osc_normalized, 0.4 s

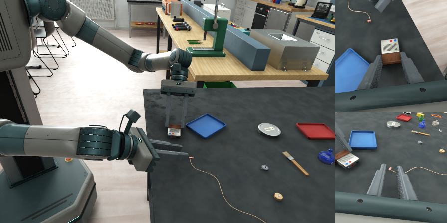R 742 340 41, 23 87 -44, 97 -26 0, 26. L 607 443 19, 47 -47 -74, -70 -72 1, 45. Camera 1070 -23 498, -62 57 -54, 65 76 5

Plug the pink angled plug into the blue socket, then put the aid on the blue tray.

[-0.003, 0.076, -0.005, -0.002, 0.002, -0.139, 0.64, 0.000, 0.000, 0.000, 0.000, 0.000, 0.000, 0.45]
